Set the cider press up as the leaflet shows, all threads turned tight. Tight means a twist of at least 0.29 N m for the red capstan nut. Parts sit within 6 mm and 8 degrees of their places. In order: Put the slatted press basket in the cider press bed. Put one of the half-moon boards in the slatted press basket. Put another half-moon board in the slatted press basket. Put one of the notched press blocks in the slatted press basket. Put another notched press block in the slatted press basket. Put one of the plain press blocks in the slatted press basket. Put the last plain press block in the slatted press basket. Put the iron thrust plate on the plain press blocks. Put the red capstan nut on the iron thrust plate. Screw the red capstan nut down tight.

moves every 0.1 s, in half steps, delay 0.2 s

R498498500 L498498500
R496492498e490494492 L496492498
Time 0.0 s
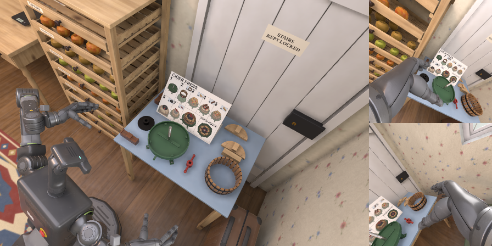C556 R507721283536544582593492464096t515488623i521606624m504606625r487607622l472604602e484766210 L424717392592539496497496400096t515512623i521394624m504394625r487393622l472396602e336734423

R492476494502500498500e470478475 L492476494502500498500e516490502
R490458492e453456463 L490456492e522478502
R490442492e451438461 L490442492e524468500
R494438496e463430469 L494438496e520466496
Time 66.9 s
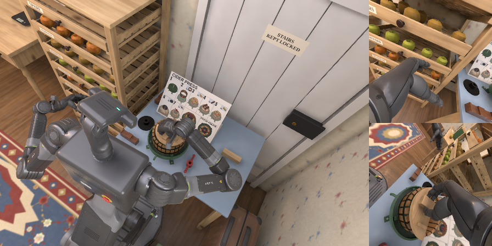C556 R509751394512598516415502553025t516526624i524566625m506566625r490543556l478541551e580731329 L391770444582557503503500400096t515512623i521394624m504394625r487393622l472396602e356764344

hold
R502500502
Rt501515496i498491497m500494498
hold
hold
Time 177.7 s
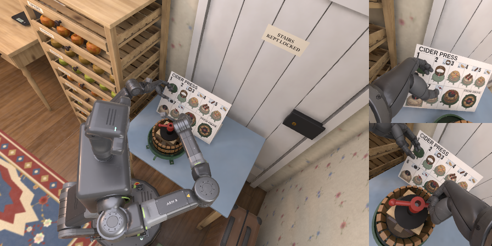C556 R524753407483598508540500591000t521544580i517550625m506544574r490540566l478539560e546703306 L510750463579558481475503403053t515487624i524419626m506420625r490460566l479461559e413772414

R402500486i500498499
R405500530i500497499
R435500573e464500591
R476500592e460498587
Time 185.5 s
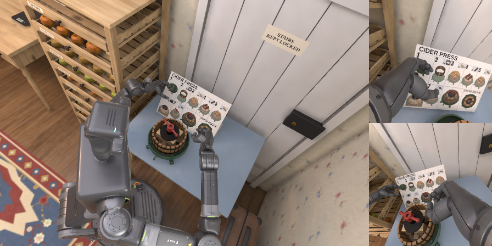C556 R544729386445557561575500567020t518531615i516580629m505551606r489541591l480536575e548721263 L509750463579558481475503403053t515487624i524419626m506420625r490460566l479461559e412771414

Rt500487498m500519500r500528502l498539499
Rt500495499r500514498l501517493
hold
Rm500502500
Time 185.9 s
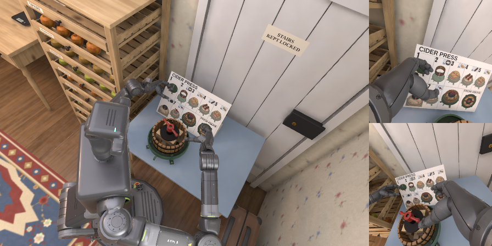C556 R544729386445557561575500567096t515489623i520605624m504603625r488601623l471597606e548721263 L509750463579558481475503403053t515487624i524419626m506420625r490460566l479461559e412771414

Rr500501499
hold
Rl500501499
hold
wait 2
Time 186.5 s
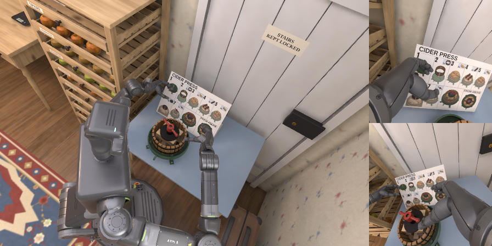C556 R544729386445557561575500567096t515488623i521606624m504606625r488607622l472603603e548721263 L509750463579558481475503403053t515487624i524419626m506420625r490460566l479461559e412771414

hold
hold
hold
hold
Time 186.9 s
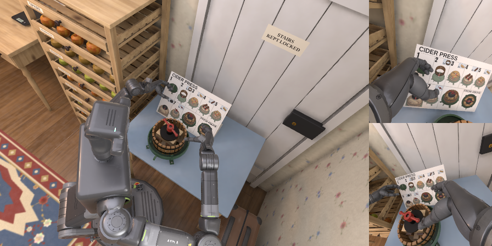C556 R544729386445557561575500567096t515488623i521606624m504606625r488607621l473601604e548721263 L509750463579558481475503403053t515487624i524419626m506420625r490460566l479461559e412771414

hold
hold
hold
hold
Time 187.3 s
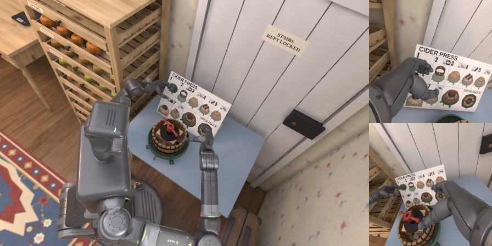C556 R544729386445557561575500567096t515488623i521606624m504606625r488607621l473601604e548721263 L509750463579558481475503403053t515487624i524419626m506420625r490460566l479461559e412771414

done
